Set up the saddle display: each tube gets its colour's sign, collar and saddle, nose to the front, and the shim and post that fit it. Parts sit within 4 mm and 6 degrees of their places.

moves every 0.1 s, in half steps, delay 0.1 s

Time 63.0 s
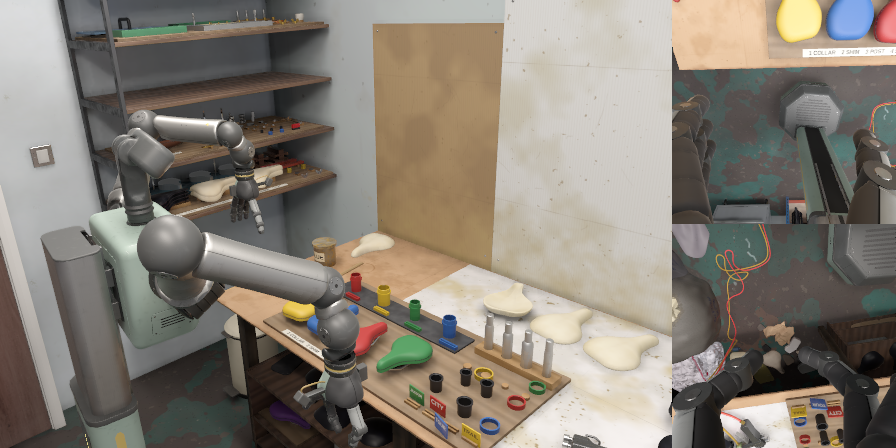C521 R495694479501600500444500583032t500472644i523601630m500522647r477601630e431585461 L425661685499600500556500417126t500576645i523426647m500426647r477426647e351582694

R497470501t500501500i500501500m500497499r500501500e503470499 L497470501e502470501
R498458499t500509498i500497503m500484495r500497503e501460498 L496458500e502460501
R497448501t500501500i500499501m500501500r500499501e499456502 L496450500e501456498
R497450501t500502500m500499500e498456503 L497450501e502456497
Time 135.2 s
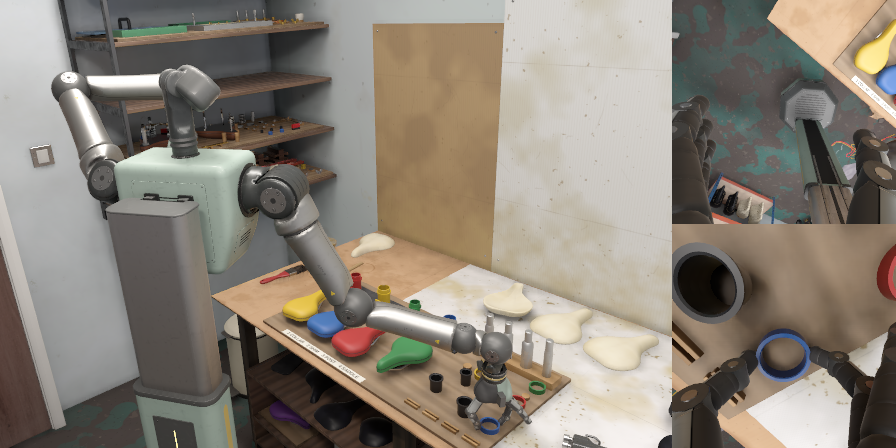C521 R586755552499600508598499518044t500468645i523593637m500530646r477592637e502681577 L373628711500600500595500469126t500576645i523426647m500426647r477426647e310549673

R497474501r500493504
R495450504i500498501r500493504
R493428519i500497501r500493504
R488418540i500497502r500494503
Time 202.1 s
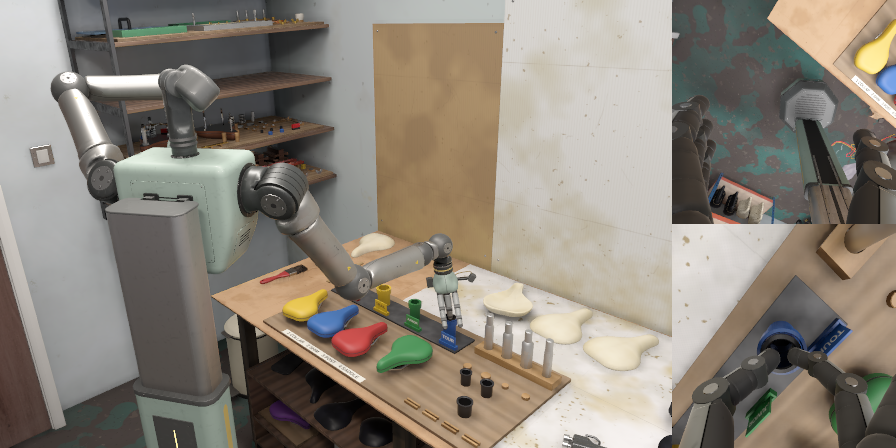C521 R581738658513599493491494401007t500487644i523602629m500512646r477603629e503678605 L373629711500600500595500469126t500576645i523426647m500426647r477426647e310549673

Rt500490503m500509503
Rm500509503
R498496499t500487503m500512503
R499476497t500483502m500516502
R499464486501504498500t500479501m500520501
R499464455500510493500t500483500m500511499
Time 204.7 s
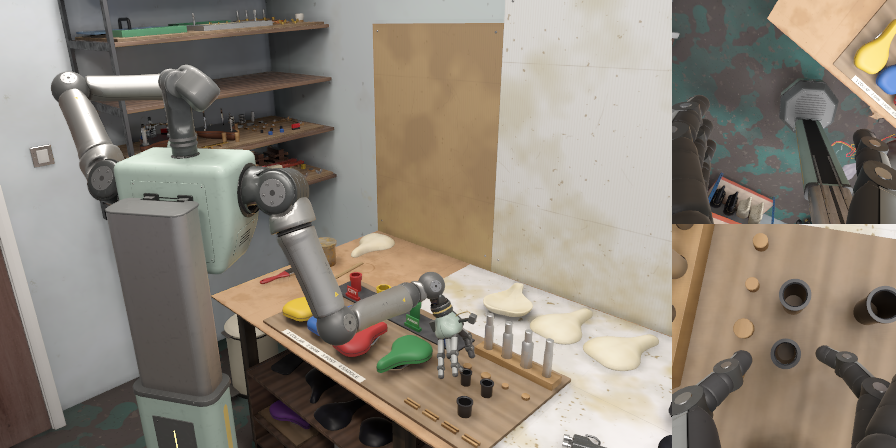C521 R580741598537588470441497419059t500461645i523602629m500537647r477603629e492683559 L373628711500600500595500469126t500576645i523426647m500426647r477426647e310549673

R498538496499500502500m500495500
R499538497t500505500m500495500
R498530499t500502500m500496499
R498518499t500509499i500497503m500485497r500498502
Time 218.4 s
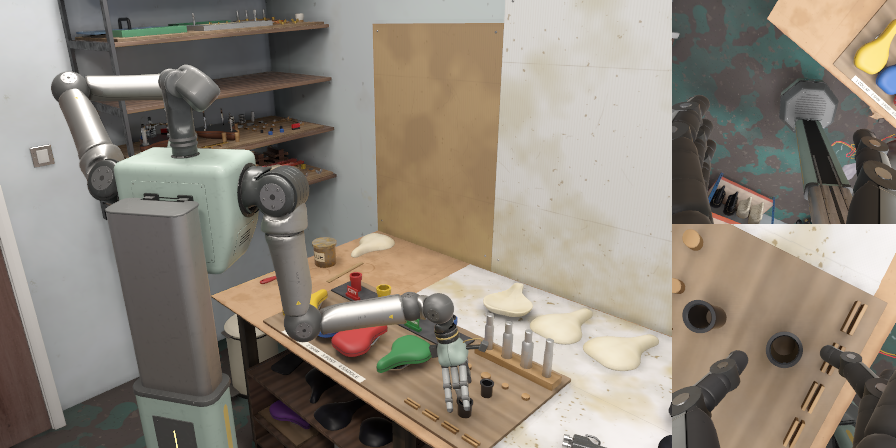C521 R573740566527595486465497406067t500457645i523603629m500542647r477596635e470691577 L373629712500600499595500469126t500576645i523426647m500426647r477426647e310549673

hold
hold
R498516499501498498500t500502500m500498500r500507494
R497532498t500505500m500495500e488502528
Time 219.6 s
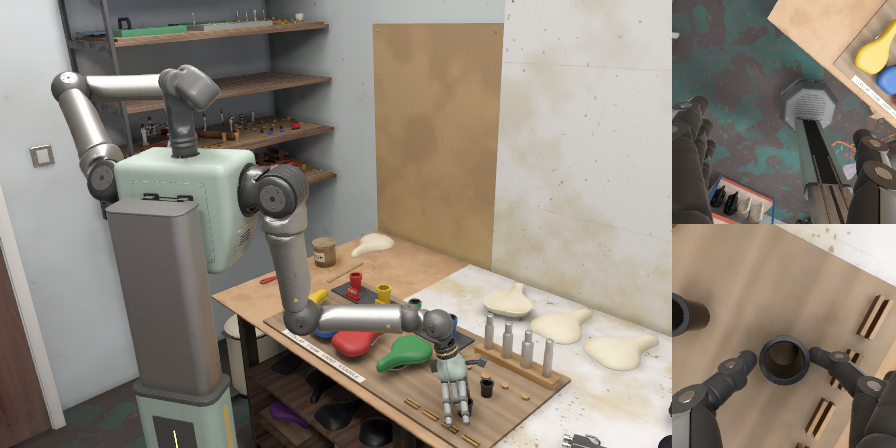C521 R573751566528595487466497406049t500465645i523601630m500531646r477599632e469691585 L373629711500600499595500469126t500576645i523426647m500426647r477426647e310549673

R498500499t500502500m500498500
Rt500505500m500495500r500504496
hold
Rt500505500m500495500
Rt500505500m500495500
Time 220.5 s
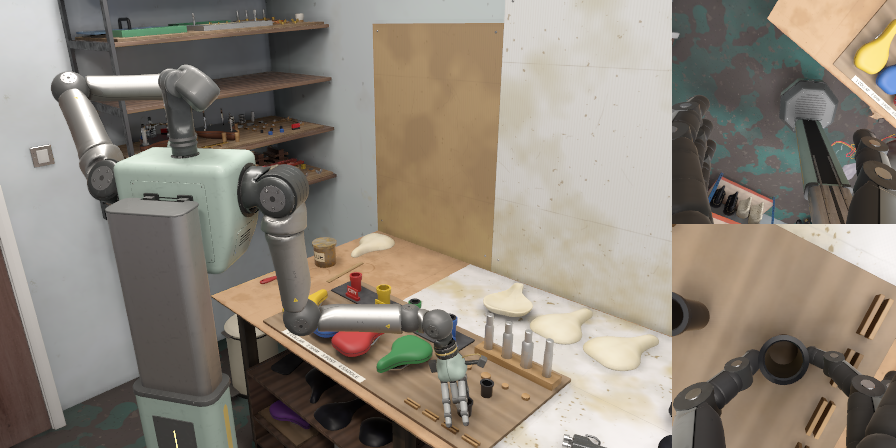C521 R572751567528595487465497406036t500472645i523603629m500526647r477598633e469691585 L373628711500600499595500469126t500576645i523426647m500426647r477426647e310549673

Rt500515495i500496504m500476491r500501499
Rt500525490i500494505m500462481r500498502
Rt500527489i500494505m500460479r500494505
Rt500528489i500494505m500459479r500494505
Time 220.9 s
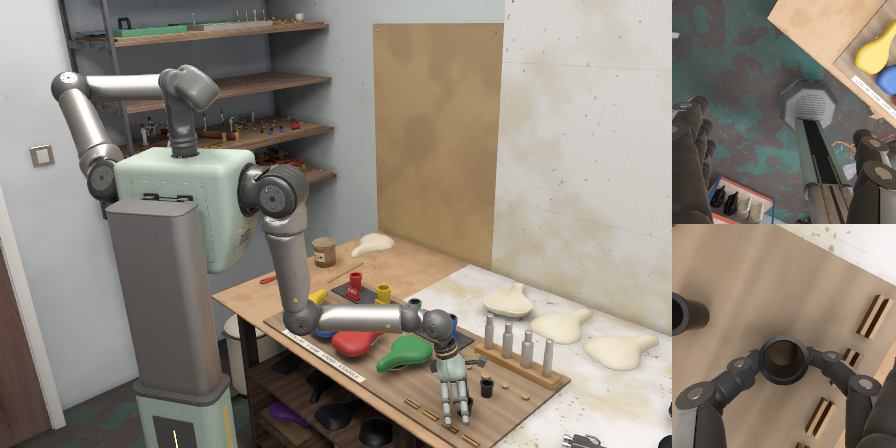C521 R572751567528595487465497406032t500474644i523600632m500523646r477599632e469691585 L373629711500600499595500469126t500576645i523426647m500426647r477426647e310549673

Rt500527489i500494505r500494505
Ri500493505r500494504
hold
Rr500497502
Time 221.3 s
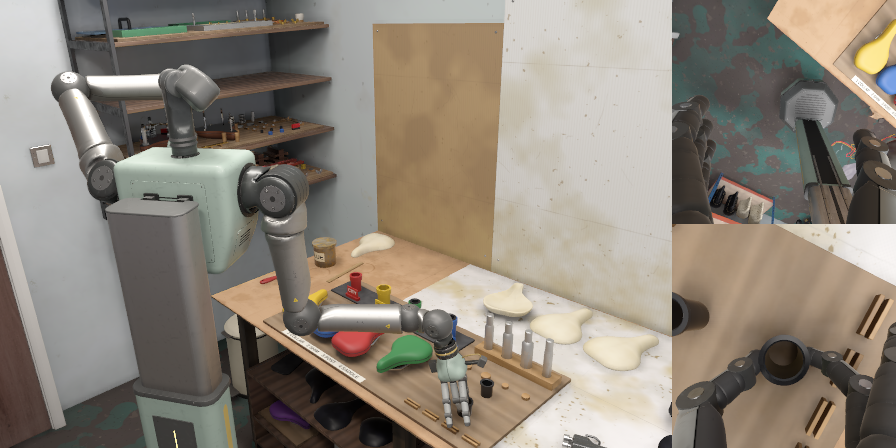C521 R572751566528595487465497406031t500475644i523592638m500523646r477591638e469691585 L373629711500600499595500469126t500576645i523426647m500426647r477426647e310549673

R499494497i500496503r500495503
R499476497i500495503
R499452502i500497502
R495430516500498500500i500500499r500497501
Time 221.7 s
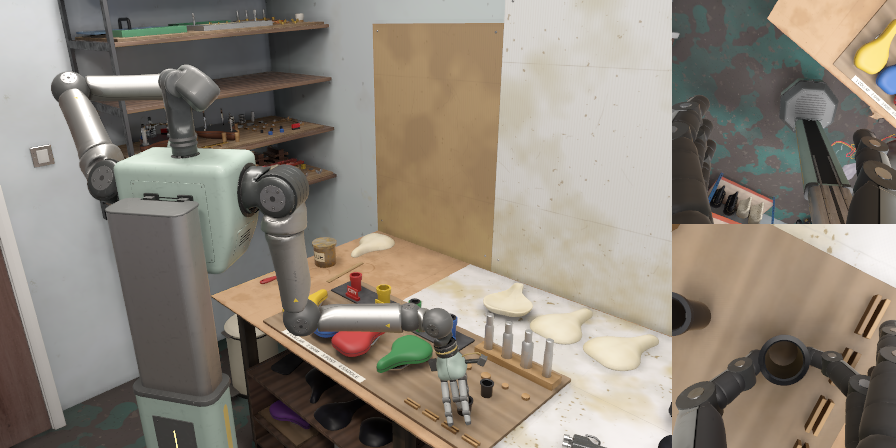C521 R572749566528595487465497406031t500475644i523587641m500523646r477586642e469691583 L373629711500600499595500469126t500576645i523426647m500426647r477426647e310549673

R490420533500496500500i500499500m500459478
R483430560500494500500r500497501
R477450582502494501500i500495502r500496502
R473470593502496501500r500495502
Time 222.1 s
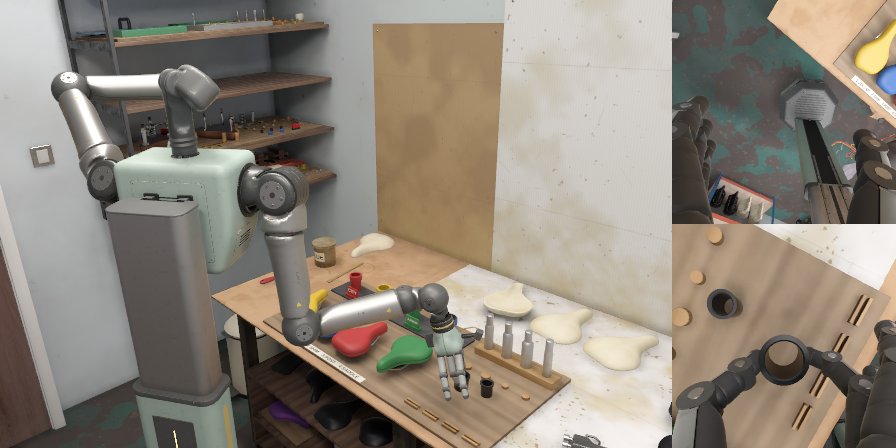C521 R571733574529595487468497405031t500475644i523585642m500523646r477583643e469690569 L373628711500600499595500469126t500576645i523426647m500426647r477426647e310549673

R472484599500496500500i500495502
R471492601500494500500i500496502
R471496601502494501500e543488486
R471496601502496501500
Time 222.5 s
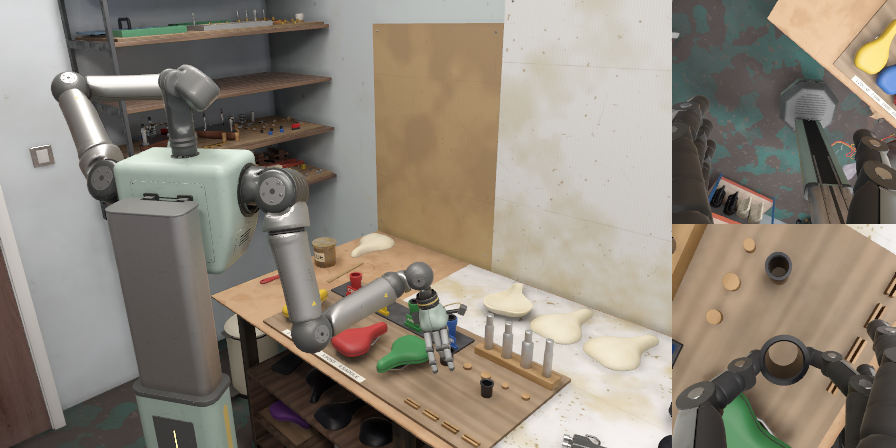C521 R565729595530595487471496404031t500475644i523579644m500523646r477578645e478686556 L373629711500600499595500469126t500576645i523426647m500426647r477426647e310549673

R472496599502496501500
R472496599502494501500
R472496602
R473496600500496500500
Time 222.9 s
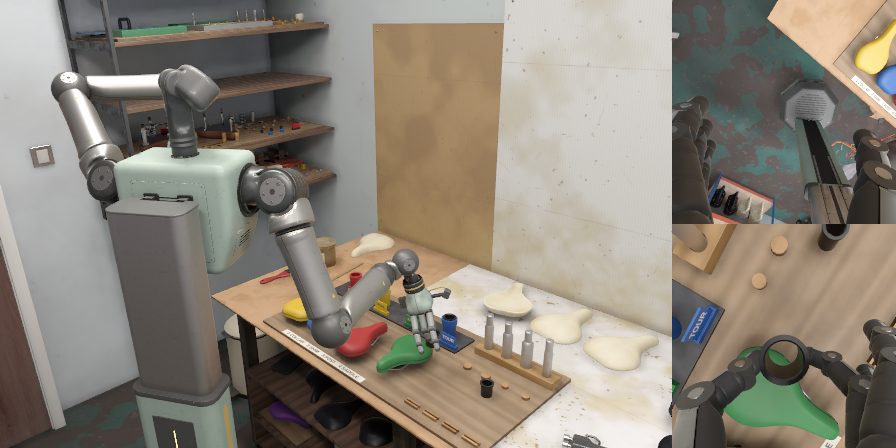C521 R558729618530595488474496403031t500475644i523578645m500523646r477577645e490683557 L373628711500600500595500469126t500576645i523426647m500426647r477426647e310549673

R472496599501494498500
R473496598503494499500
R472494599502496501500
R472494599500496500500
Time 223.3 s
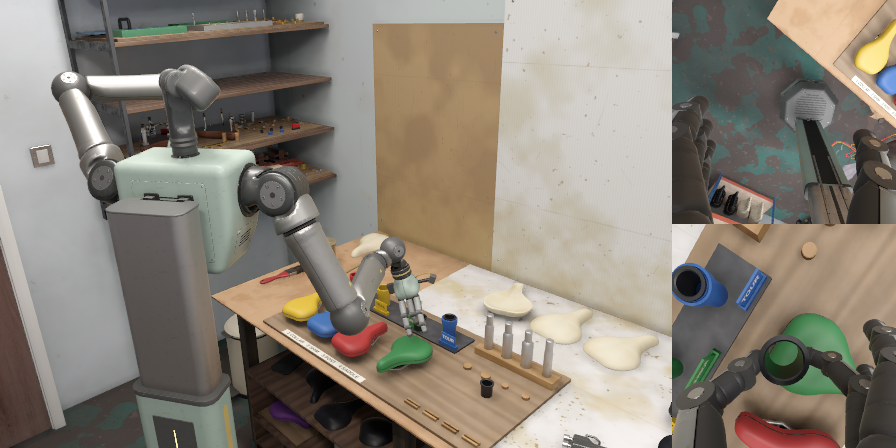C521 R553728640531594489477496403031t500475644i523577645m500523646r477577645e501681569 L373629711500600500595500469126t500576645i523426647m500426647r477426647e310549673

R472494599500494500500
R471496597502494501500
R470494598502496501500
R472494599500496500500
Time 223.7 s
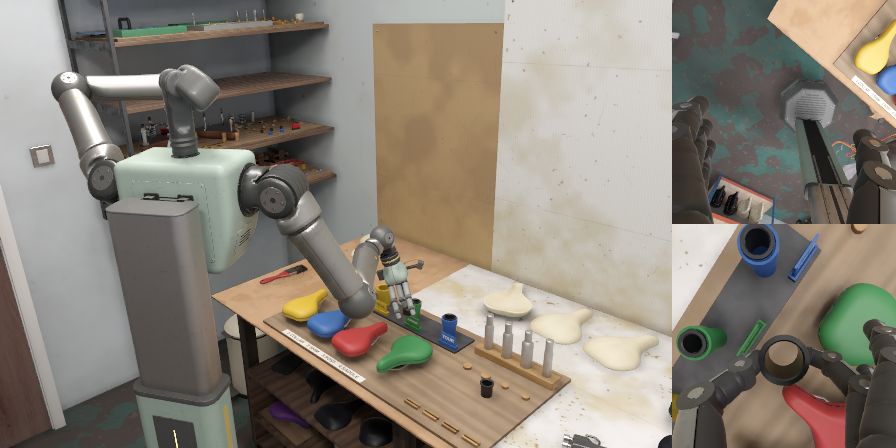C521 R547728663532594489481495402031t500475644i523577645m500523646r477577645e505680586 L373629711500600500595500469126t500576645i523426647m500426647r477426647e310549673

R473494598500494500500
R471496597
R471496597503496499500
R472496599503494499500
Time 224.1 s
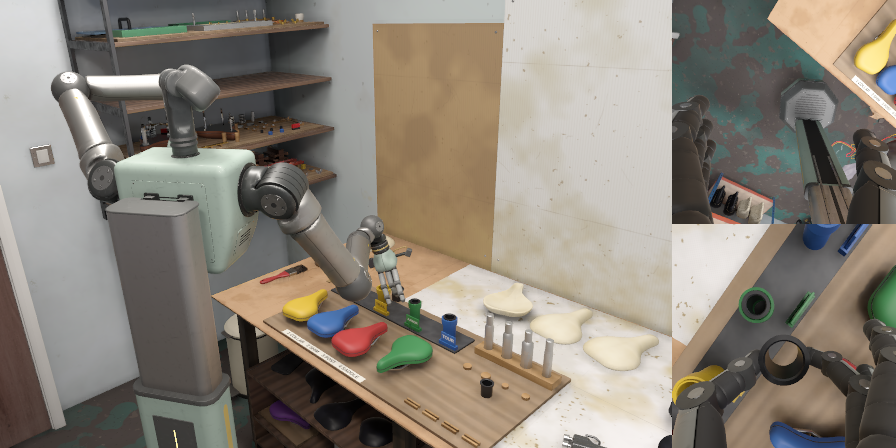C521 R542727682532594489484494401031t500475644i523577645m500523646r477577645e503678606 L373629712500600500595500469126t500576645i523426647m500426647r477426647e310549673

R474498596
R474500587501496498500
R477504575501494498500
R484510555
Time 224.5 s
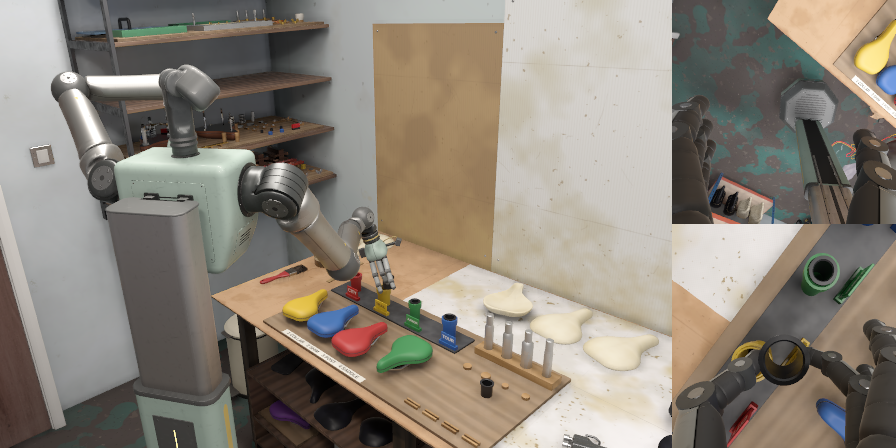C521 R535727706533594491487495401031t500475644i523577645m500523646r477577645e496672626 L373629712500600500595500469126t500576645i523426647m500426647r477426647e310549673

R490512533500496500500
R496508514
hold
R499498497503500499500
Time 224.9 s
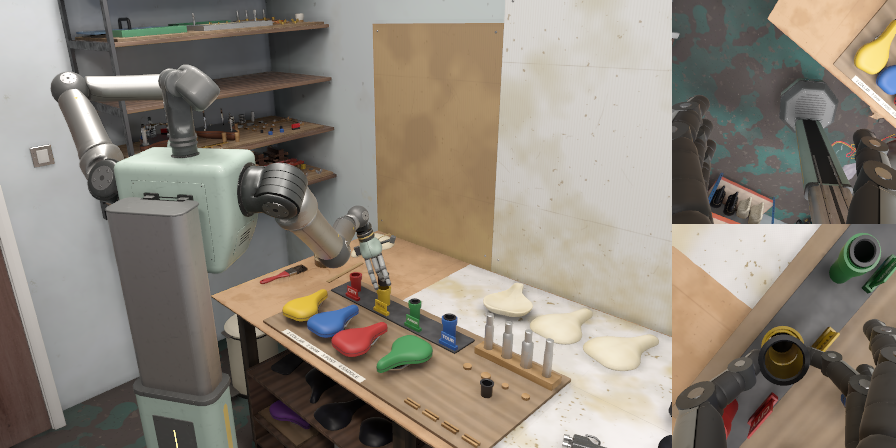C521 R532730716533594491490494401031t500475644i523577645m500523646r477577645e491668636 L373629712500600499595500469126t500576645i523426647m500426647r477426647e310549673

R499498497
hold
R502502497
R502506497
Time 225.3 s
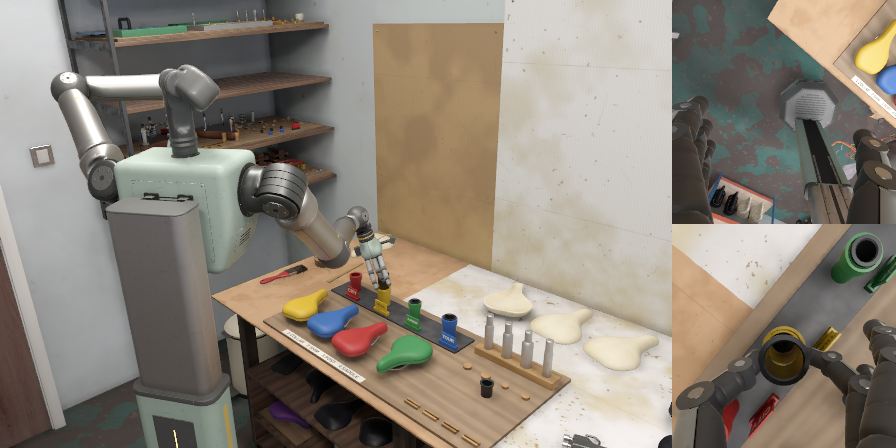C521 R532730716533594492490495401031t500475644i523577645m500523646r477577645e491668635 L373628711500600500595500469126t500576645i523426647m500426647r477426647e310549673

R499508497
R499508497
R499510497
R499510497
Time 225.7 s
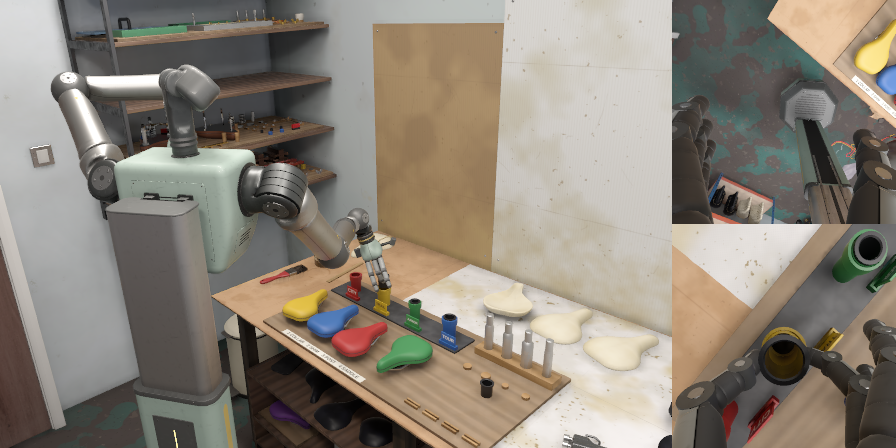C521 R532732716533594492490495401031t500475644i523577645m500523646r477577645e490668635 L373629712500600499595500469126t500576645i523426647m500426647r477426647e310549673

R499508497
R501508498
R502510497
R500510496
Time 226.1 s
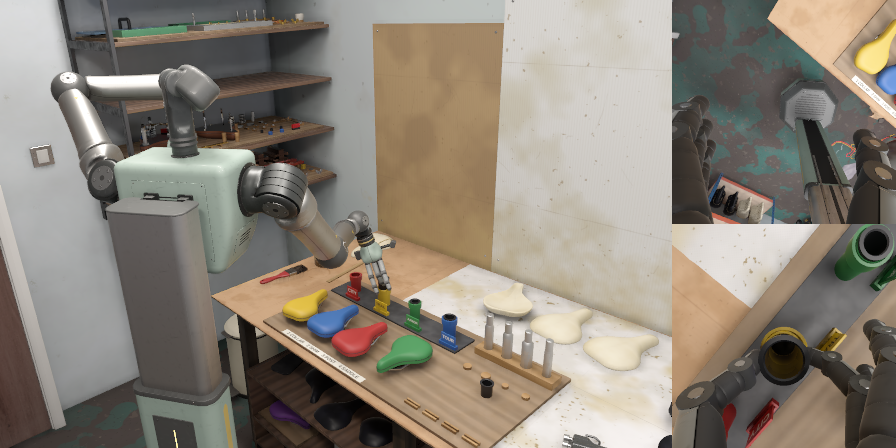C521 R532734716533594492490495401031t500475644i523577645m500523646r477577645e489668636 L373629711500600499595500469126t500576645i523426647m500426647r477426647e310549673

R499510497
R499510497
R499510497
hold
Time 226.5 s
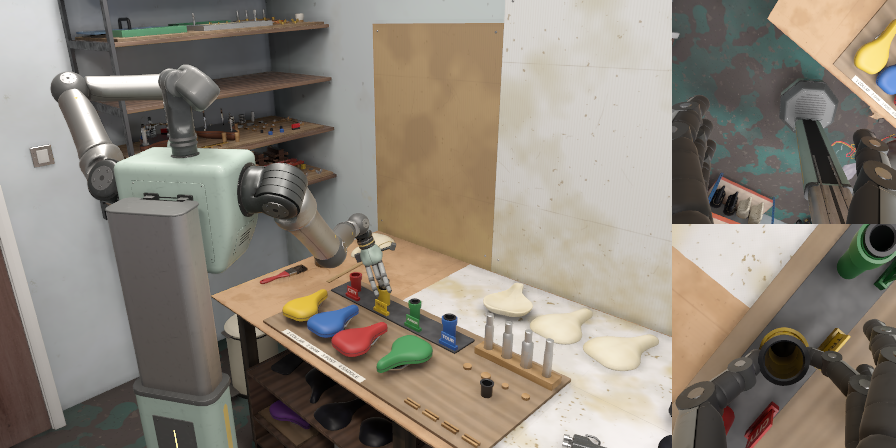C521 R532737716534594492490495401031t500475644i523577645m500523646r477577645e488668636 L373629711500600499595500469126t500576645i523426647m500426647r477426647e310549673

hold
hold
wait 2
R502498497
hold
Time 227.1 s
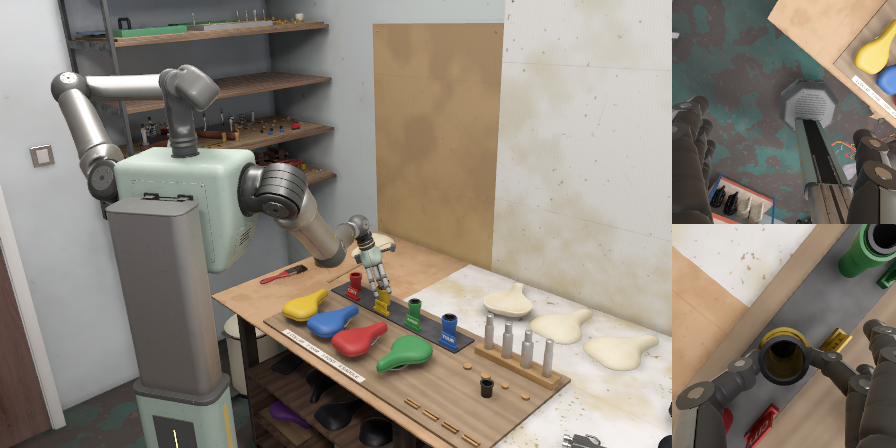C521 R532738716534594492490495401031t500475644i523577645m500523646r477577645e488668637 L373629712500600499595500469126t500576645i523426647m500426647r477426647e310549673

hold
R500498496t500522492m500466484
Rt500509498m500486496
Rt500499500m500500501
Rm500501500
hold
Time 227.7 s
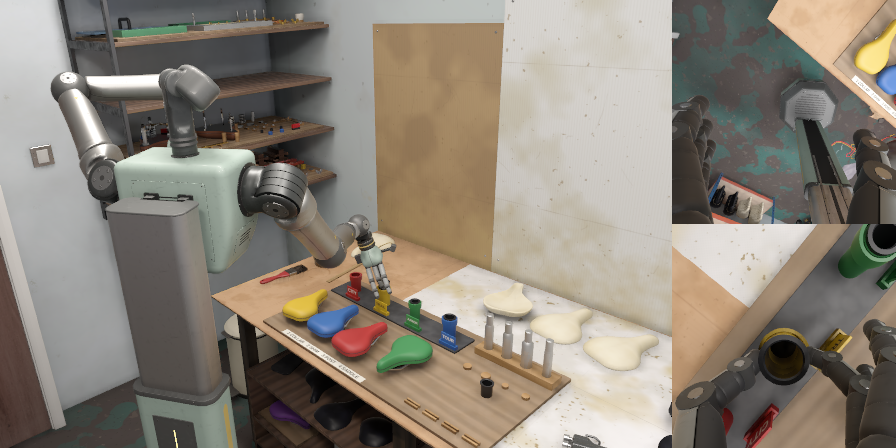C521 R532737716533594492490495401033t500473645i523577645m500524647r477577645e488668636 L373629712500600499595500469126t500576645i523426647m500426647r477426647e310549673

Rt500500499m500500499
Rt500498500m500502500
Rt500494500i500507497m500507500r500507497
Rt500493500i500515492m500507500r500516491
Ri500519488m500505500r500516491
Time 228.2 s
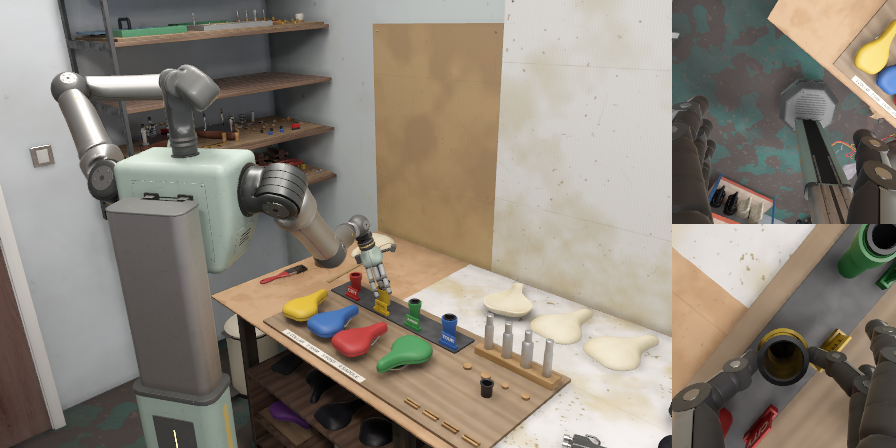C521 R533738715533594492490495401040t500470644i523579645m500528646r477579644e488668636 L373629712500600499595500469126t500576645i523426647m500426647r477426647e310549673

Rt500498500i500516489r500515490
Rt500500501i500511492r500511492
Ri500506495
R501496498i500503497r500504496
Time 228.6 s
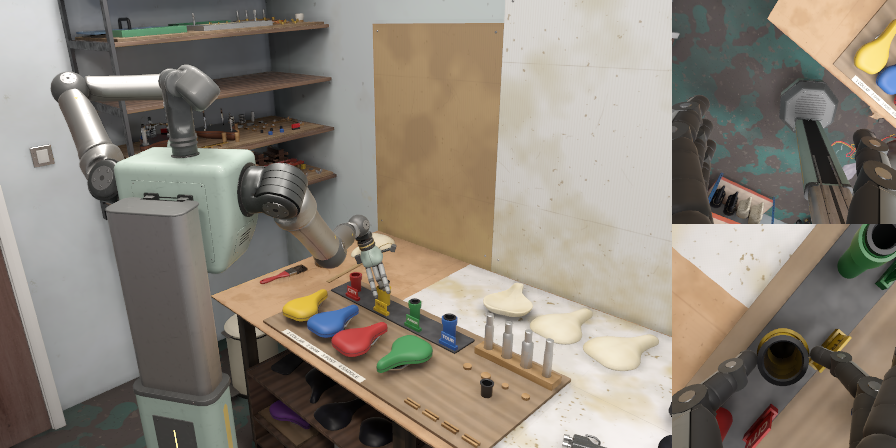C521 R533738715533594492490495401049t500466645i523600631m500532646r477599632e488668636 L373629712500600499595500469126t500576645i523426647m500426647r477426647e310549673

R501492498r500502498
R500476496e512500495
R499464495i500502498
R500472496
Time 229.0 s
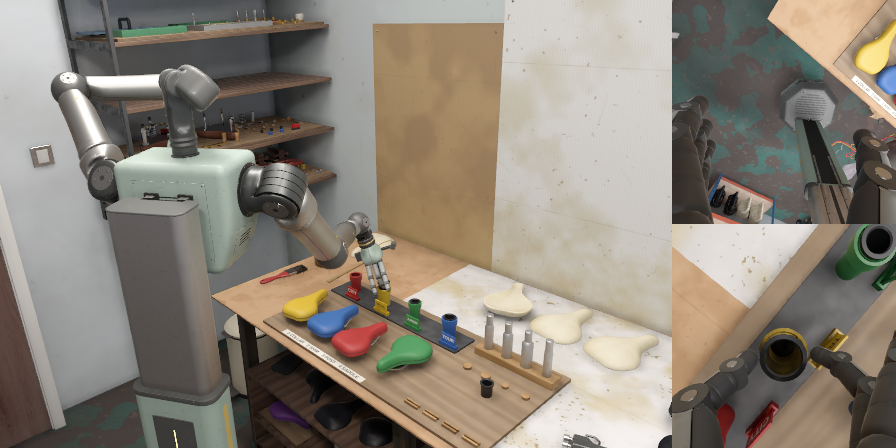C521 R533734715534594492490495401048t500466645i523598633m500532646r477602630e489669635 L373629712500600499595500469126t500576645i523426647m500426647r477426647e310549673

R500488496
Ri500503498
hold
Rt500502500i500505496m500499500
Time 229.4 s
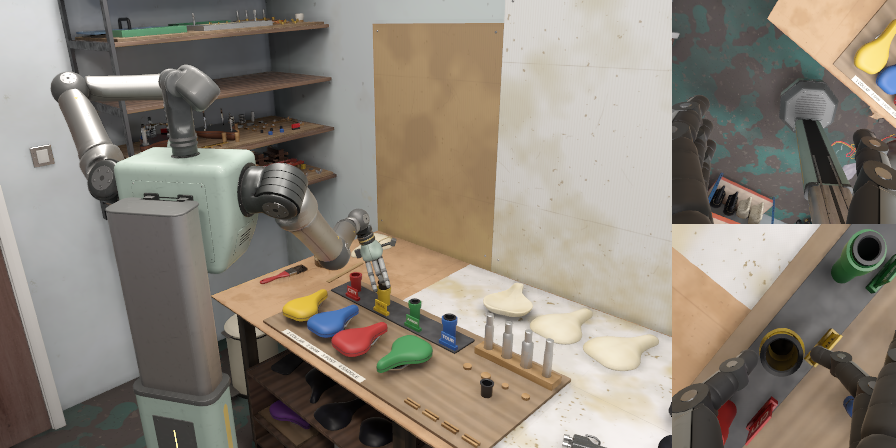C521 R533732715534594492490495401048t500466645i523599633m500532646r477602629e491669634 L373629711500600499595500469126t500576645i523426647m500426647r477426647e310549673

R499494497t500505500m500495500
R499492497t500509500m500492500
R501494498t500511500m500490500
Rt500512500m500489500
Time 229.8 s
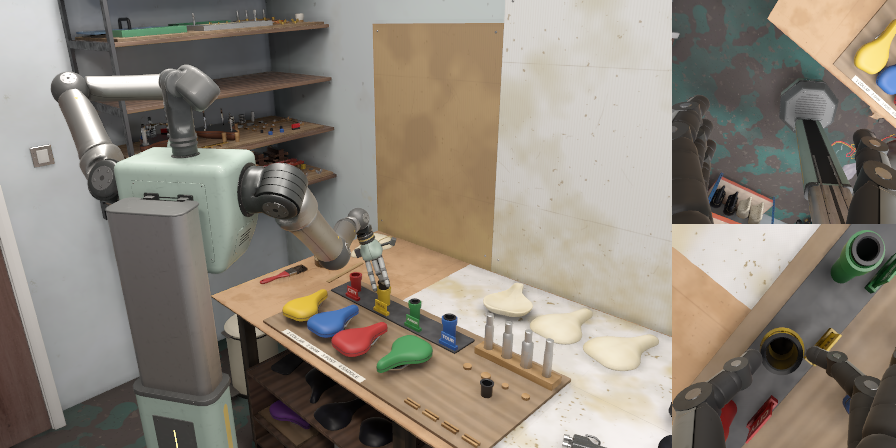C521 R533731715533594492490495401037t500472645i523601630m500527647r477602629e491669634 L373629711500600499595500469126t500576645i523426647m500426647r477426647e310549673

Rt500505500m500495500
Rt500508498i500500499m500489497r500498501
R499500497t500502500i500501499m500499500r500501500
Rt500504500i500502498m500497501
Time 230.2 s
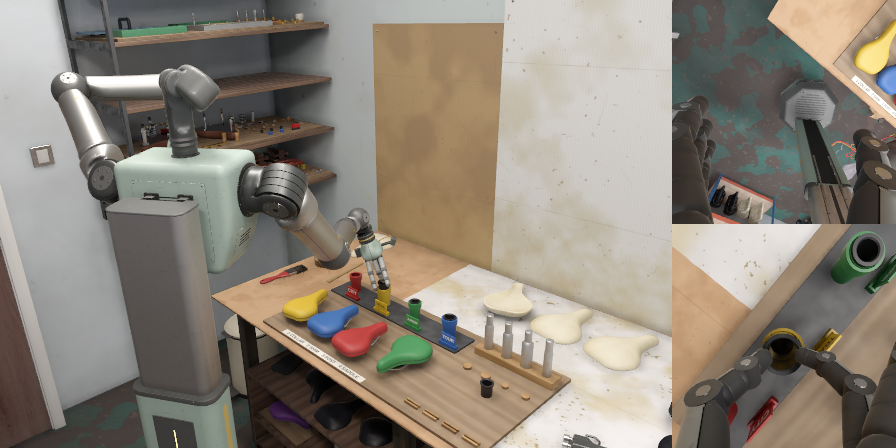C521 R533731715534594492490495401018t500481645i523600632m500516645r477601630e491669634 L373629712500600499595500469126t500576645i523426647m500426647r477426647e310549673

R500500496t500506498i500502498m500492498r500500501
Rt500516494i500499500m500477490r500495504
R501508498t500500501i500503497m500500501r500499500
R499516497t500496502i500504496r500502498
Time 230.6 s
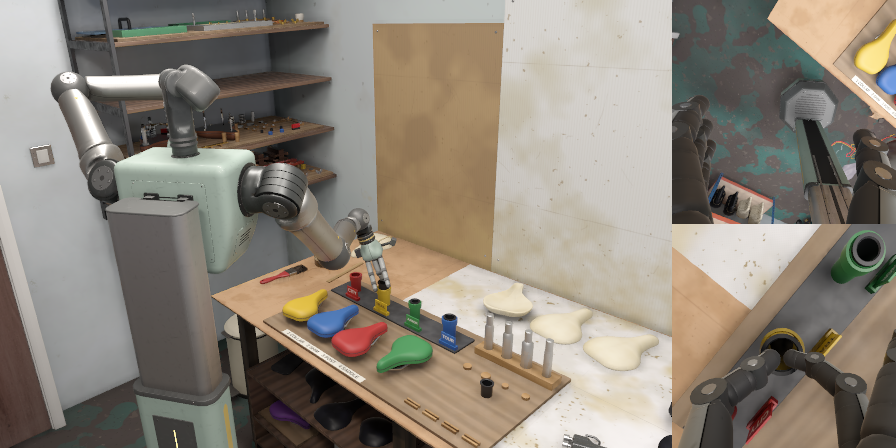C521 R533732715534594492490495401000t500489642i523597634m500504642r477599633e491669634 L373629711500600499595500469126t500576645i523426647m500426647r477426647e310549673

R499520497i500504497r500507494
R499520497i500504496
R499522497m500505501r500503497
R501522498t500496501i500503497m500505501
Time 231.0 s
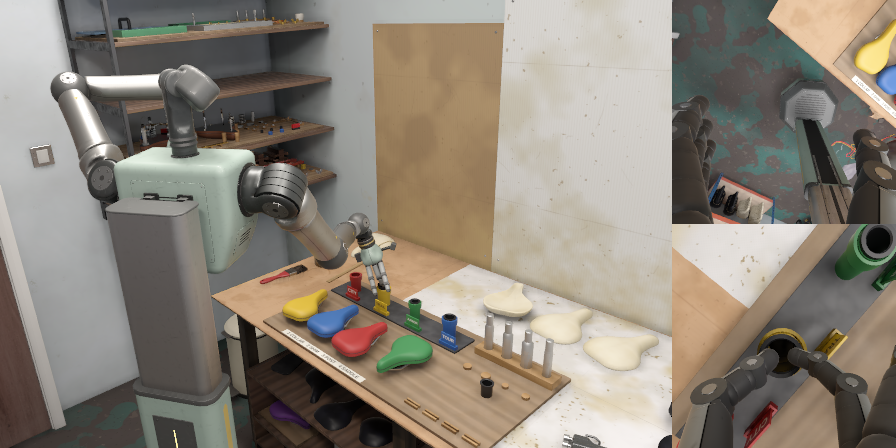C521 R533736715533594492490495401008t500486644i523600632m500512646r477603629e489669635 L373629711500600500595500469126t500576645i523426647m500426647r477426647e310549673

R501514498m500505501
Rm500505502
Rt500495502m500506502
Rt500494502
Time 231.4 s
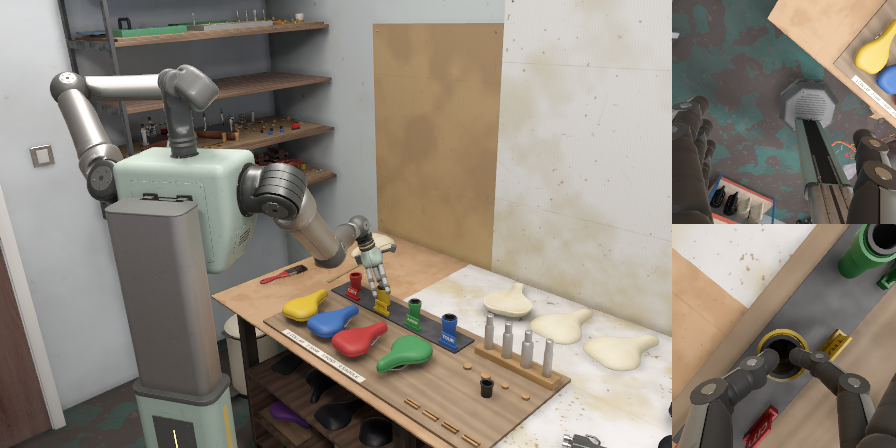C521 R533738715534594493490496401009t500486644i523602629m500513645r477603629e488668636 L373628711500600500595500469126t500576645i523426647m500426647r477426647e310549673

R500504496t500492502m500508502
R501482494t500487502m500513502
R504458486t500481502m500518502
R519456456501500498500t500484501m500515501
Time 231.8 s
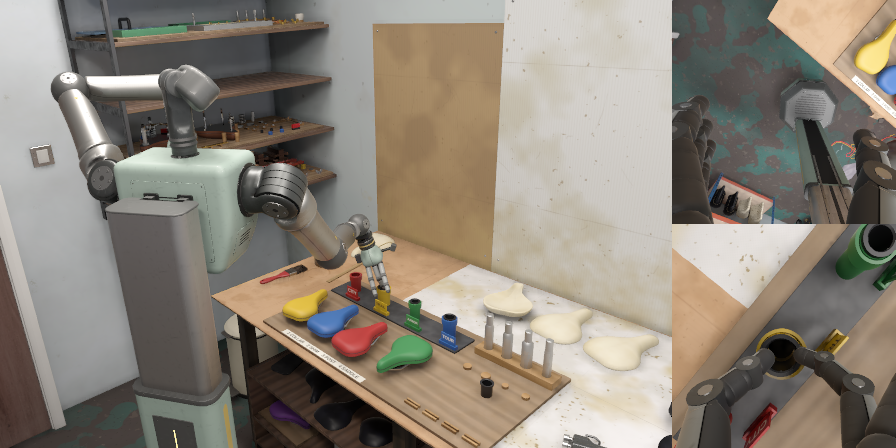C521 R533735715533594492490495401023t500479645i523602629m500520647r477603629e489669635 L373629712500600499595500469126t500576645i523426647m500426647r477426647e310549673

R534472418499500497500t500490500m500509500
R543486400499500497500t500493499m500506499
R546494399499500497500t500492499m500507499
R546498399t500492500m500507500
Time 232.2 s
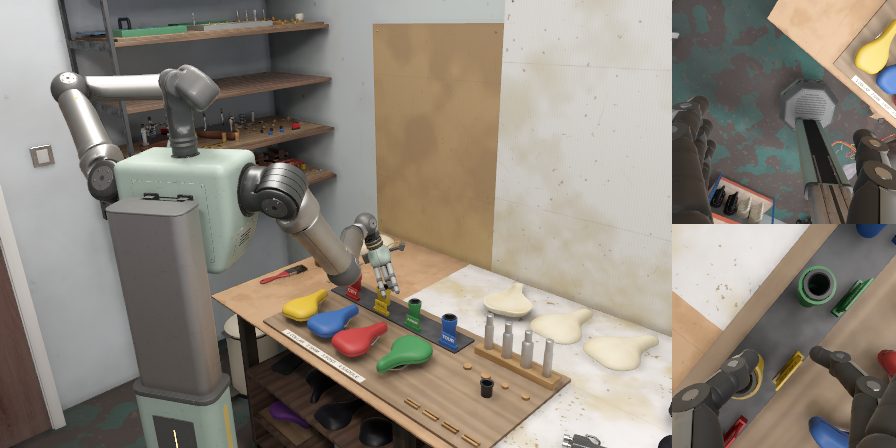C521 R539730701535593493490496401047t500467645i523602629m500532647r477603629e498675620 L373628711500600499595500469126t500576645i523426647m500426647r477426647e309549673

R546500399499500497500t500494500
R543500400m500503500
R543498400499500497500
R544498398
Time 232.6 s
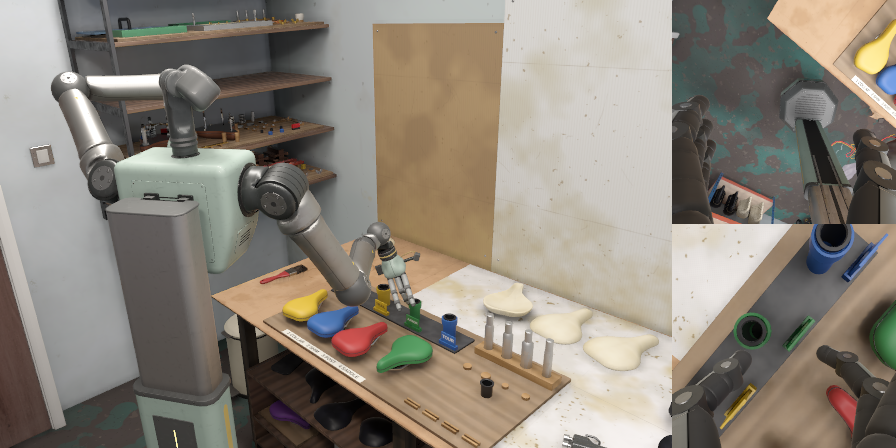C521 R550730676537593493491496401061t500460645i523602629m500538647r477603629e503680600 L373629712500600499595500469126t500576645i523426647m500426647r477426647e310549673

R546498399499502497500
R545500401499502495500
R545500401
R544498398499500497500
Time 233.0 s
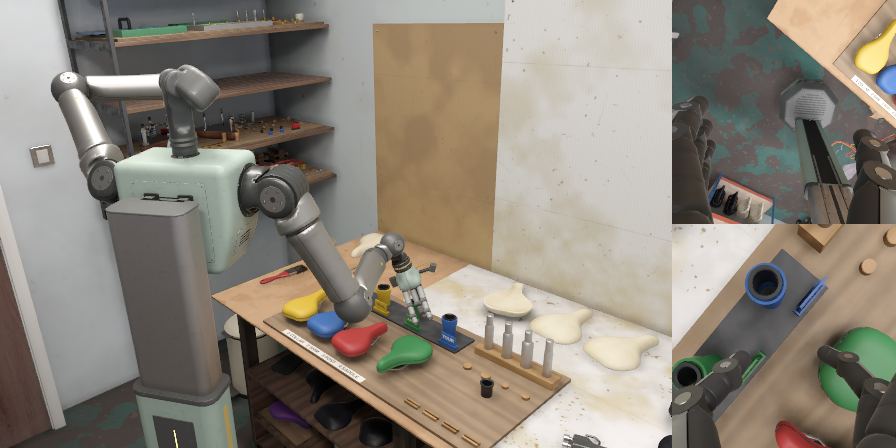C521 R560730654539592492490496401062t500459645i523602629m500539647r477603629e502682582 L373628711500600499595500469126t500576645i523426647m500426647r477426647e310549673

R542498402499500497500
R542498402500500496500
R545498401500500496500e451512462
R546498399498500496500
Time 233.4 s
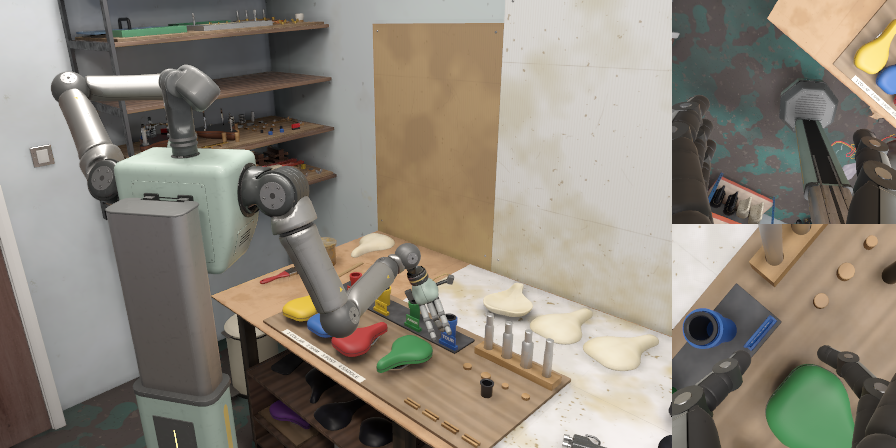C521 R570730632541591493490497401062t500459645i523602629m500539647r477603629e494685570 L373628711500600499595500469126t500576645i523426647m500426647r477426647e310549673

R545498401498500496500
R546500399500502496500
R545500401500502496500
R543504400499500495500
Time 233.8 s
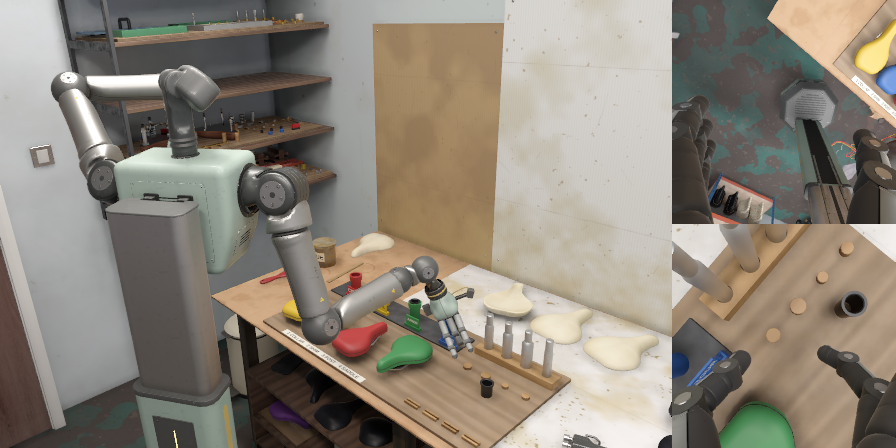C521 R580730610543590493490497401062t500459645i523602629m500539647r477603629e482688568 L373628711500600500595500469126t500576645i523426647m500426647r477426647e310549673

R544510403
R539522409499502497500
R532530422500502496500
R521536449499500495500e496500511
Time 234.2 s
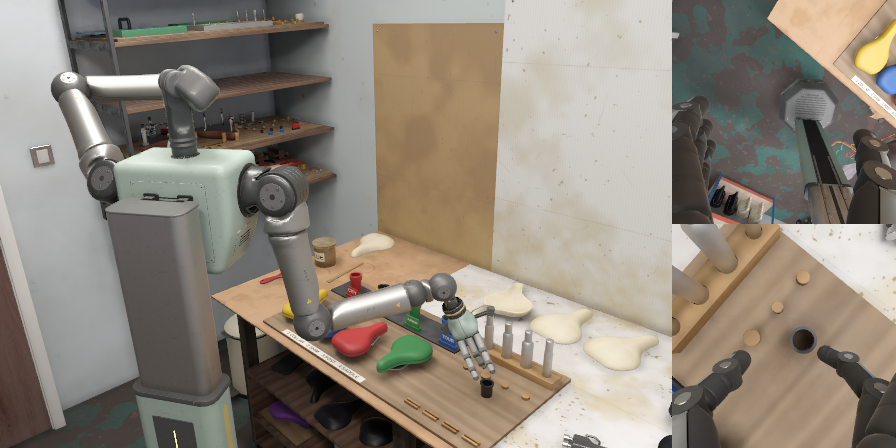C521 R589734590544589493490497401062t500459645i523602629m500539647r477603629e476690576 L373628711500600500595500469126t500576645i523426647m500426647r477426647e310549673

R511534474
R503522488
R499506497
hold
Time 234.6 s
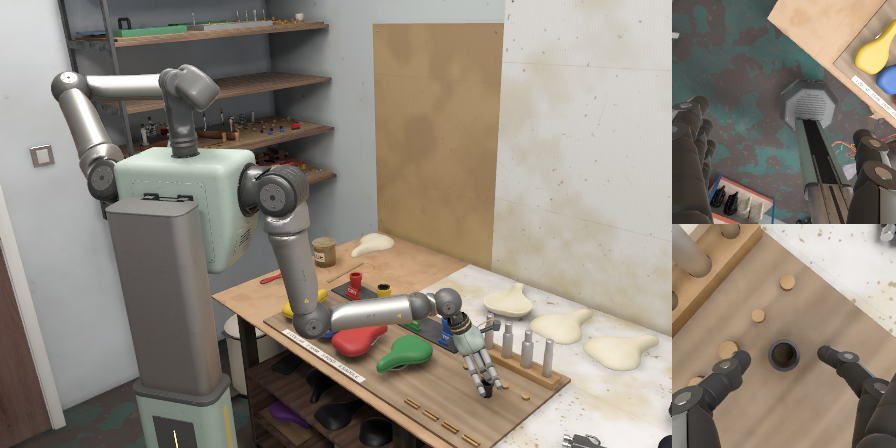C521 R591740584546589492490496401062t500459645i523602629m500539647r477603629e475690579 L373628711500600500595500469126t500576645i523426647m500426647r477426647e310549673

hold
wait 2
R498516499t500503500m500497500
R497532498t500505500m500495500
R497542498m500495500
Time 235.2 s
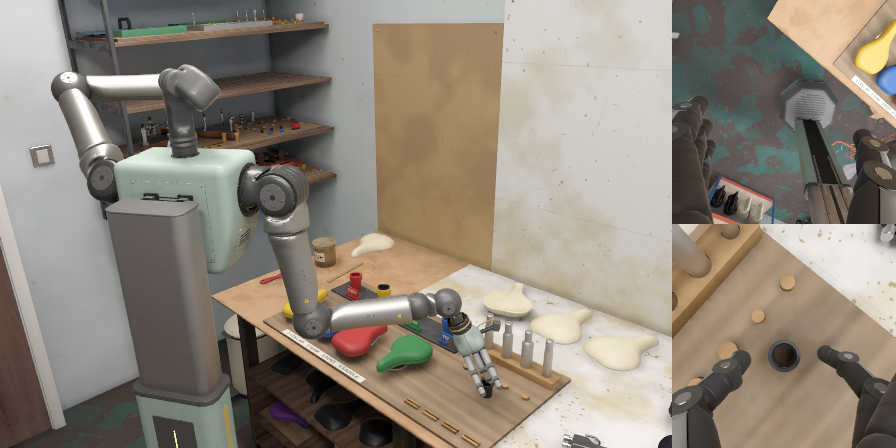C521 R592741584546588492490496401061t500460645i523602629m500539647r477603629e475690579 L373628711500600499595500469126t500576645i523426647m500426647r477426647e310549673

R498542499501500498500t500505500m500495500
R498534499t500507499i500499501m500490498r500498502
R498522499t500501500i500501500m500499500r500500501
Rt500501500m500501500
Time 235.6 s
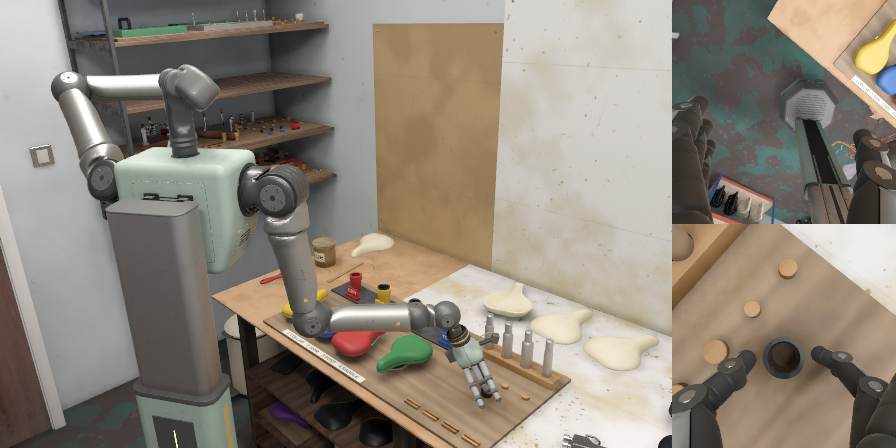C521 R591750584547588493490497401048t500466645i523602629m500531646r477602629e475690581 L373629711500600499595500469126t500576645i523426647m500426647r477426647e310549673

hold
hold
Rr500501499
Ri500502498
hold
R498500499r500502498
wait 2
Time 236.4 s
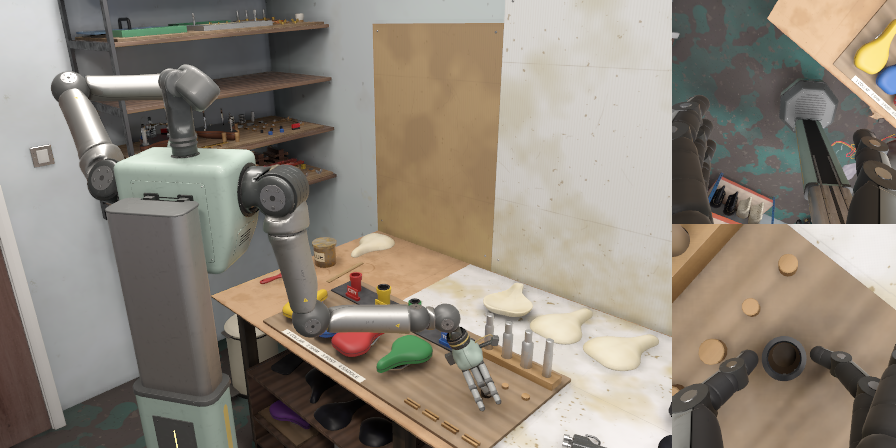C521 R591752584547588493490497401048t500466645i523601631m500532646r477601631e475690581 L373628711500600499595500469126t500576645i523426647m500426647r477426647e310549673

hold
Rt500503500i500502498m500497500r500502498
Rt500505500m500495500
Rt500505500
Rt500505500i500502498m500495500
Rt500505500m500496500
Rt500505500m500496500
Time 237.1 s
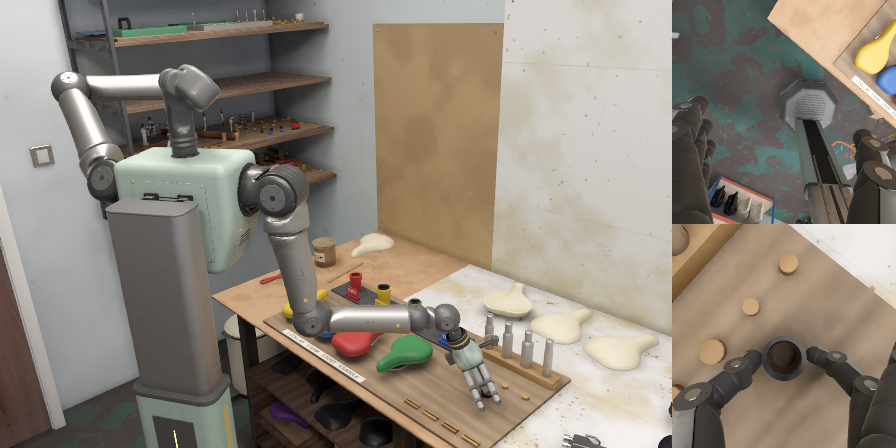C521 R591752585547588493490497401038t500471645i523601631m500527646r477600631e475690581 L373628711500600499595500469126t500576645i523426647m500426647r477426647e310549673

Rt500505500m500496500
Rt500505500m500496500
Rt500502500m500499500
Rt500509497i500501499m500485495r500501499
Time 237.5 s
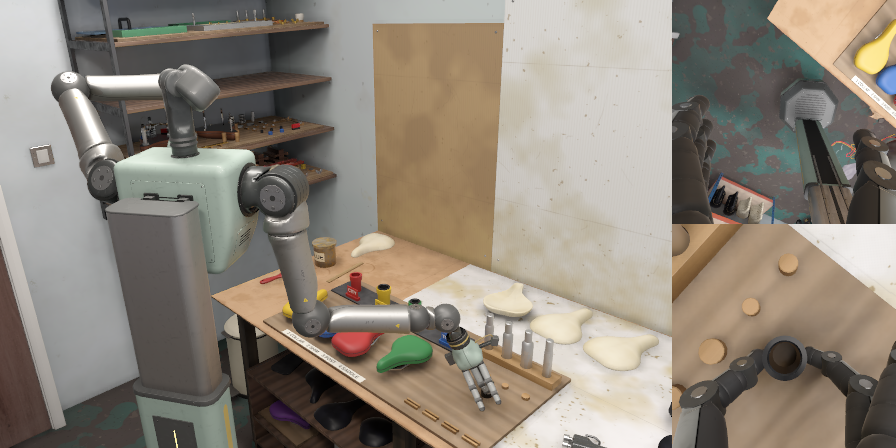C521 R591752585547588493490497401030t500476645i523600631m500524647r477600631e475690581 L373628711500600499595500469126t500576645i523426647m500426647r477426647e310549673

Rt500519492i500498501m500470487r500498502
Rt500527487i500495504m500460478r500495504
Ri500494505m500462480r500493505
Rt500527488i500495503m500461479r500493505
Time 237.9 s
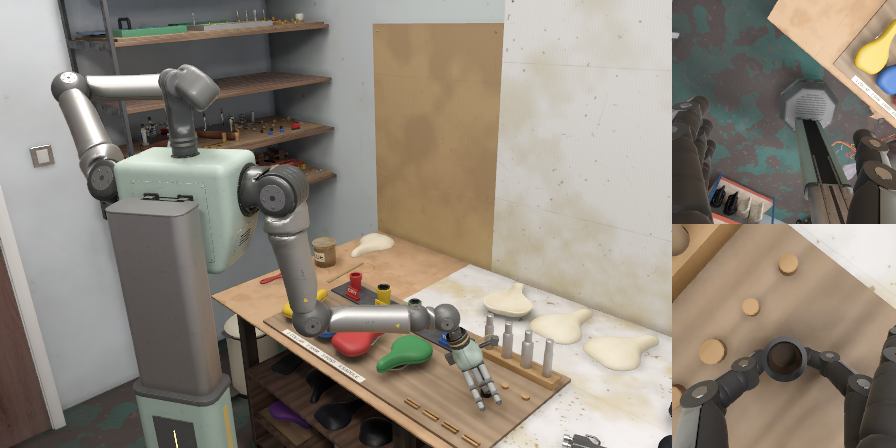C521 R591752585547588493490497401025t500478644i523594636m500521646r477596634e475690581 L373628711500600499595500469126t500576645i523426647m500426647r477426647e310549673

Ri500497502r500493505
Ri500498502r500493504
Ri500495503r500493504
R498486499i500497502r500495503
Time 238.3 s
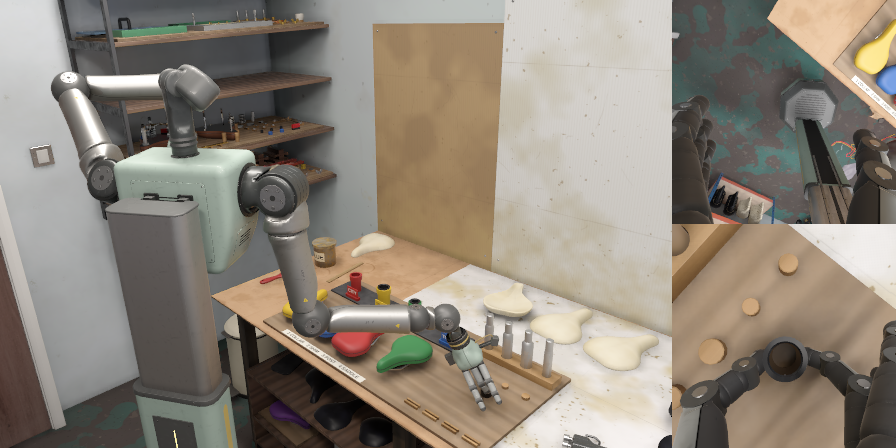C521 R591752585547588493490497401025t500479644i523591639m500521646r477587641e475690581 L373628711500600499595500469126t500576645i523426647m500426647r477426647e310549673

R498462499500498500500i500499500r500494503
R493440508500494500500
R485424521500488500500
R475422543500484500500r500497501e485502486
